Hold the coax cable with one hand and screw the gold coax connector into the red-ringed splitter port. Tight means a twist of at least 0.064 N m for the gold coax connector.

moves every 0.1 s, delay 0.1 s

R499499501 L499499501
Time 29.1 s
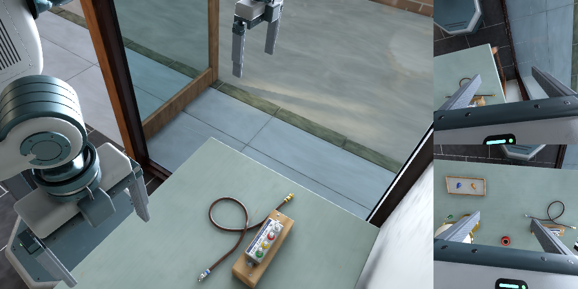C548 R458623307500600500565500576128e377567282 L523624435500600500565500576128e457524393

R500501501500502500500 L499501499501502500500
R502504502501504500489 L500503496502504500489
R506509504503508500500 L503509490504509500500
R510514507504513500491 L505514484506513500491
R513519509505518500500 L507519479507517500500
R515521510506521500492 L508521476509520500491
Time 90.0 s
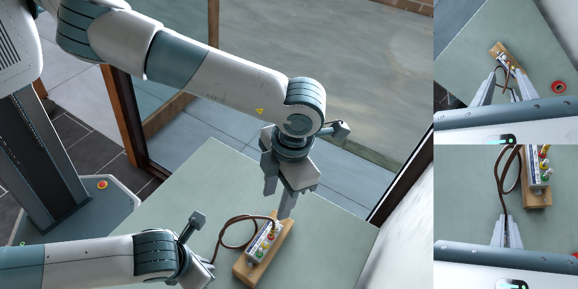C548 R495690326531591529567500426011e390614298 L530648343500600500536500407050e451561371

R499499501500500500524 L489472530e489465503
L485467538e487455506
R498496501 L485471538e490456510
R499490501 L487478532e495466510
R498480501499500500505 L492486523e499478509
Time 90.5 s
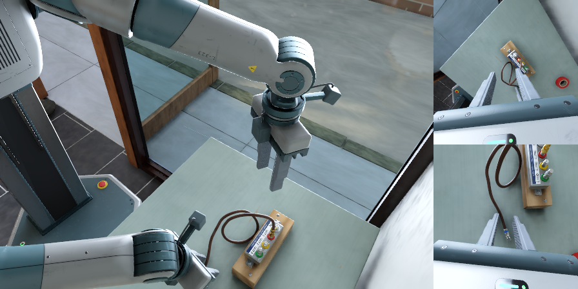C548 R495689326531591529567501426035e390613298 L526637356501600499536499407050e445544373

R495467502 L495492513
R489457503500500500505
R480451505
R471450508500500500504
R466453510
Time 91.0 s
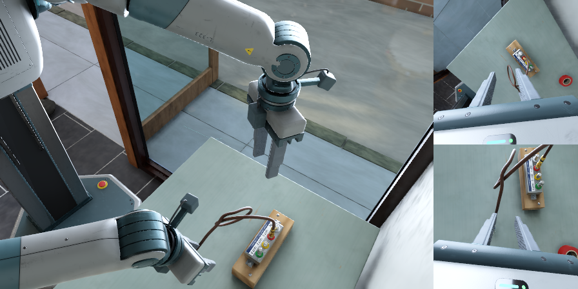C548 R490673327531591528567500426049e385605290 L525635359500600500536500407050e444540375

R465459510
R471469508
R480478506
R489488504
hold
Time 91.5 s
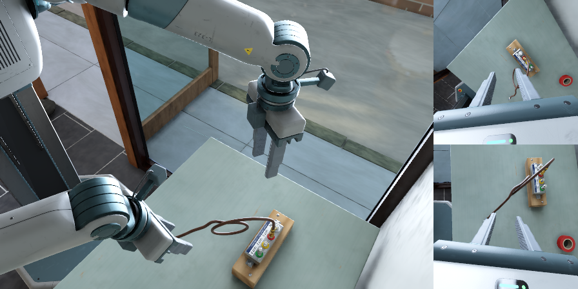C548 R479661330532591528567499426049e378598283 L524635359500600500536500407050e444540375

hold
hold
hold
hold
hold
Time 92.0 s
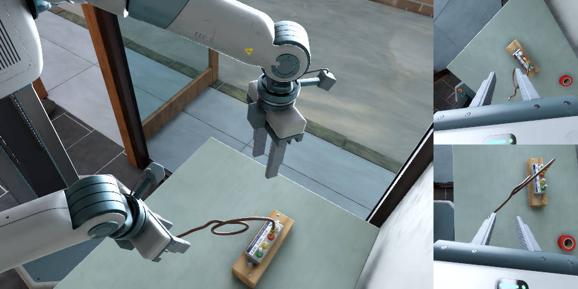C548 R479660330531591528567500426049e377598283 L525635359500600500536500407050e444540375

hold
hold
hold
hold
hold
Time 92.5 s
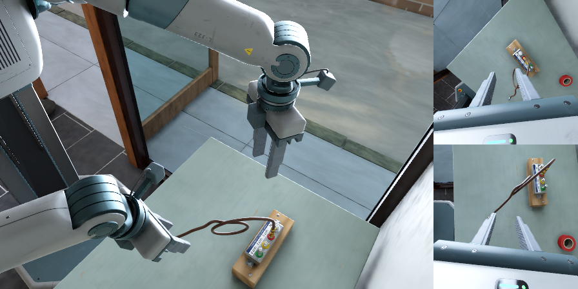C548 R479660330531591528567500426049e377598283 L525635359500600500536500407050e444540375

done
